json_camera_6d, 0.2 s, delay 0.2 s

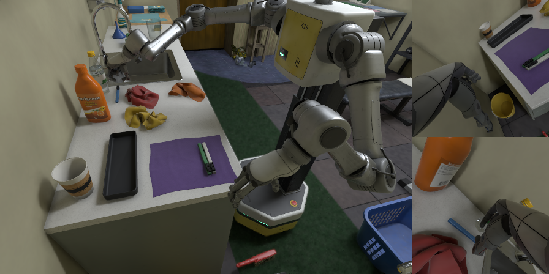R -436 -285 1066, -16 61 77, -96 8 -27, 12, tips 16 30 122, 18 71 124, 7 47 80, -11 44 71. L 128 141 561, -3 75 66, 97 -15 21, 104, tips 9 10 133, 25 -112 135, 6 -113 135, -11 -113 131. Base. Camera 1505, 3 -75 -66
{"right": {"position": [-0.436, -0.285, 1.066], "rotation": [0.225, 0.787, -0.574, -0.961, 0.081, -0.265], "gripper": 0.012, "thumb": [0.016, 0.030, 0.122], "index": [0.018, 0.071, 0.124], "middle": [0.007, 0.047, 0.080], "ring": [-0.011, 0.044, 0.071]}, "left": {"position": [0.128, 0.141, 0.561], "rotation": [-0.260, -0.645, 0.718, 0.965, -0.150, 0.214], "gripper": 0.104, "thumb": [0.009, 0.010, 0.133], "index": [0.025, -0.112, 0.135], "middle": [0.006, -0.113, 0.135], "ring": [-0.011, -0.113, 0.131]}, "base": [0.000, 0.000, 0.000]}

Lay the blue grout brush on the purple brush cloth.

{"right": {"position": [-0.443, -0.274, 1.073], "rotation": [0.225, 0.787, -0.575, -0.961, 0.081, -0.265], "gripper": 0.012, "thumb": [0.016, 0.030, 0.122], "index": [0.018, 0.070, 0.124], "middle": [0.007, 0.047, 0.080], "ring": [-0.011, 0.044, 0.071]}, "left": {"position": [0.128, 0.141, 0.561], "rotation": [-0.260, -0.645, 0.718, 0.965, -0.150, 0.214], "gripper": 0.104, "thumb": [0.009, 0.010, 0.133], "index": [0.025, -0.112, 0.135], "middle": [0.006, -0.113, 0.135], "ring": [-0.011, -0.113, 0.131]}, "base": [0.000, 0.000, 0.000]}
